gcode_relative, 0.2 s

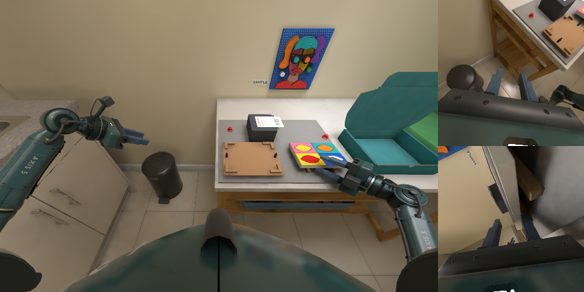R 452 -372 57, 73 64 -21, -28 0 -96, 43. L 512 271 128, 46 -55 -70, -77 -64 0, 35. Base. Head 0 46. Camera 110 0 501, 70 0 -72, 0 -100 0

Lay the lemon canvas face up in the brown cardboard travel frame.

T1 G91 G1 X-0.6 Y0.1 Z2.2 A0.0 B0.0 C0.0 S10.1
